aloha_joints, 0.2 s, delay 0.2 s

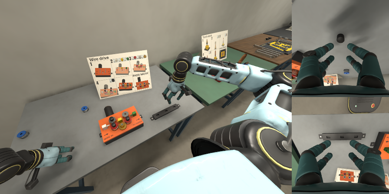R joints 103 88 -101 125 91 -91 -52, 372 -349 151, 0 0 -100, 1 100 0, 44, tips 18 -30 131, 19 30 131, -19 30 131, -19 -29 131. L joints 98 79 -121 132 65 -54 -61, 403 245 52, 30 -17 -94, 50 87 0, 31, tips 18 24 131, 19 -24 131, -19 -24 131, -19 24 131. Torso joints 755. Base. Camera 121 -38 573, 58 -32 -75, -48 -88 0
[1.709, 1.385, -2.105, 2.302, 1.140, -0.945, -1.065, 0.28, 0.018, 0.024, 0.131, 0.019, -0.024, 0.131, -0.019, -0.024, 0.131, -0.019, 0.024, 0.131, 1.795, 1.529, -1.768, 2.175, 1.592, -1.585, -0.915, 0.39, 0.018, -0.030, 0.131, 0.019, 0.030, 0.131, -0.019, 0.030, 0.131, -0.019, -0.029, 0.131, 0.755, 0.000, 0.000, 0.000]

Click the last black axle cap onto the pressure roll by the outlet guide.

[1.646, 1.346, -2.130, 2.260, 1.068, -0.881, -1.028, 0.19, 0.018, 0.019, 0.131, 0.019, -0.019, 0.131, -0.019, -0.019, 0.131, -0.019, 0.019, 0.131, 1.795, 1.530, -1.768, 2.175, 1.592, -1.585, -0.915, 0.39, 0.018, -0.030, 0.131, 0.019, 0.031, 0.131, -0.019, 0.030, 0.131, -0.019, -0.029, 0.130, 0.755, 0.000, 0.000, 0.000]
